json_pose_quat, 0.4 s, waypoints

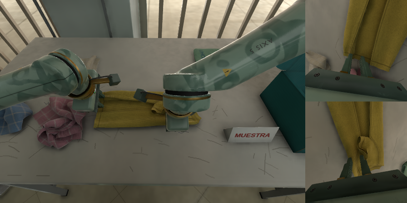R 447 -55 38, 35 0 -94, 94 0 35, 23. L 512 177 32, 39 -1 -92, -92 1 -39, 23. Base. Head 0 52. Camera 212 0 411, 62 0 -79, 0 -100 0
{"right": {"position": [0.447, -0.055, 0.038], "rotation": [0.123, 0.695, 0.697, 0.126], "gripper": 0.023}, "left": {"position": [0.512, 0.177, 0.032], "rotation": [0.137, -0.690, 0.696, -0.143], "gripper": 0.023}, "base": [0.000, 0.000, 0.000], "head": [0.000, 0.907]}

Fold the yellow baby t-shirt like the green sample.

{"right": {"position": [0.446, -0.070, 0.060], "rotation": [0.075, 0.701, 0.705, 0.071], "gripper": 0.030}, "left": {"position": [0.505, 0.177, 0.047], "rotation": [0.082, -0.699, 0.705, -0.090], "gripper": 0.030}}
